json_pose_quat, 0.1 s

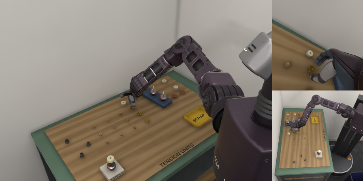R 293 -620 44, 0 0 -100, 11 -99 0, 32, tips 13 17 104, 20 61 105, 5 61 105, -9 34 55, -18 33 50. Base. Camera 377 370 837, -8 -81 -58, -99 12 -2
{"arm": {"position": [0.293, -0.620, 0.044], "rotation": [0.001, 0.998, 0.056, -0.001], "gripper": 0.032, "thumb": [0.013, 0.017, 0.104], "index": [0.020, 0.061, 0.105], "middle": [0.005, 0.061, 0.105], "ring": [-0.009, 0.034, 0.055], "little": [-0.018, 0.033, 0.050]}, "base": [0.000, 0.000, 0.000]}

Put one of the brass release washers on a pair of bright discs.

{"arm": {"position": [0.294, -0.621, 0.029], "gripper": 0.031, "thumb": [0.013, 0.019, 0.104], "index": [0.020, 0.059, 0.105], "middle": [0.005, 0.059, 0.105]}}
